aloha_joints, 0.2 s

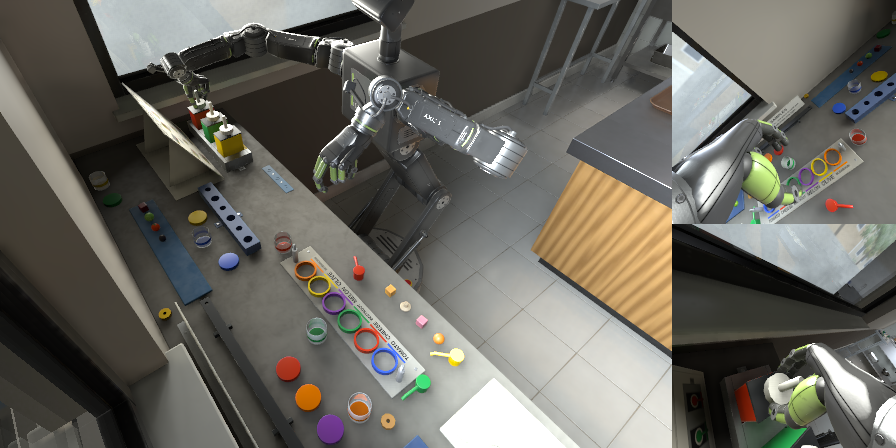R joints 100 48 -110 51 76 -112 132, 493 -537 144, -3 0 -100, -70 -71 2, 43, tips 14 17 124, 24 75 125, 6 76 126, -10 42 56, -22 42 51. L joints 144 73 -109 113 93 -86 39, 422 332 346, 1 1 -100, -100 0 -1, 59, tips 15 -10 124, 24 -84 126, 7 -84 125, -10 -40 66, -21 -39 59. Torso joints 450. Base. Camera 814 931 962, -37 -57 -73, -84 54 1
[2.511, 1.271, -1.896, 1.977, 1.625, -1.492, 0.685, 0.62, 0.015, -0.010, 0.124, 0.024, -0.084, 0.126, 0.007, -0.084, 0.125, -0.010, -0.040, 0.066, -0.021, -0.039, 0.059, 1.745, 0.834, -1.913, 0.896, 1.328, -1.961, 2.301, 0.45, 0.014, 0.017, 0.124, 0.024, 0.075, 0.125, 0.006, 0.076, 0.126, -0.010, 0.042, 0.056, -0.022, 0.042, 0.051, 0.450, 0.000, 0.000, 0.000]

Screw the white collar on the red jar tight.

[2.511, 1.272, -1.896, 1.978, 1.625, -1.492, 0.686, 0.61, 0.015, -0.010, 0.124, 0.024, -0.085, 0.126, 0.007, -0.084, 0.125, -0.010, -0.040, 0.066, -0.022, -0.039, 0.059, 1.798, 0.938, -1.941, 1.140, 1.237, -1.866, 2.158, 0.63, 0.014, 0.009, 0.125, 0.024, 0.085, 0.125, 0.006, 0.085, 0.126, -0.010, 0.041, 0.058, -0.022, 0.040, 0.054, 0.450, 0.000, 0.000, 0.000]
